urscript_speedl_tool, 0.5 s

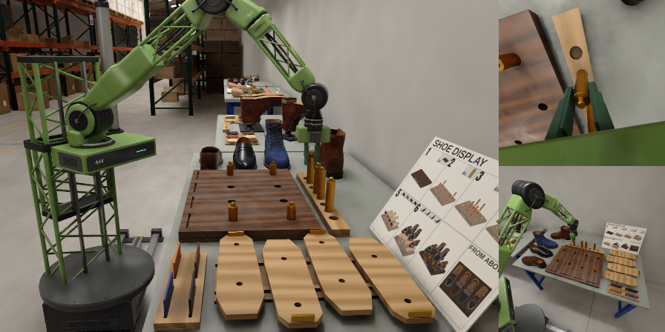R 223 377 1261, 0 100 0, 100 0 7, 24. Base. Camera 467, 0 29 96, 100 -1 0

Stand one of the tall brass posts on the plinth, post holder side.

speedl(in_tool([-0.016, -0.035, -0.102, 0.00, 0.00, 0.00]), a=5)
rq_move(216)
set_base([0.000, 0.000, 0.000])
